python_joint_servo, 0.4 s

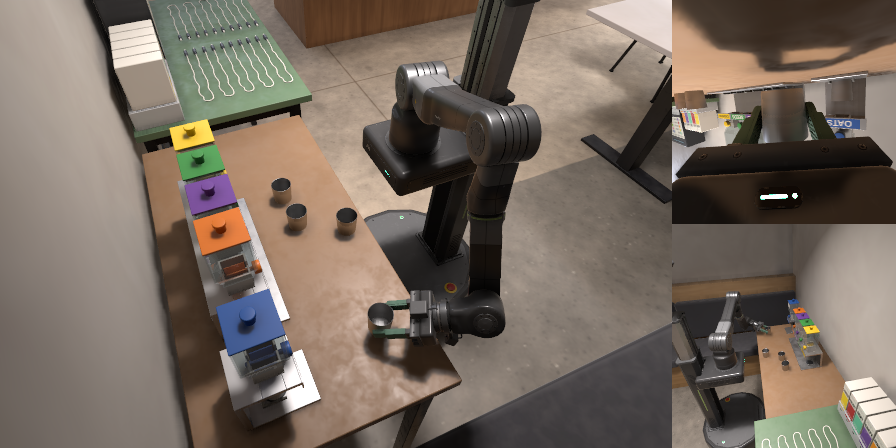R joints -77 77 73 -66 81 -28, 399 469 56, 82 -47 -33, 50 86 0, 54. Torso joints 475. Base. Camera 652 853 912, -24 -61 -76, -92 39 -1
arm.servo_j([-1.347, 1.345, 1.281, -1.145, 1.420, -0.491])
arm.gripper.move(0.054)
torso.move(0.475)
base.move(0.000, 0.000, 0.000)

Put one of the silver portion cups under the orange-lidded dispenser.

arm.servo_j([-1.190, 1.256, 1.500, -1.368, 1.286, -0.391])
arm.gripper.move(0.043)
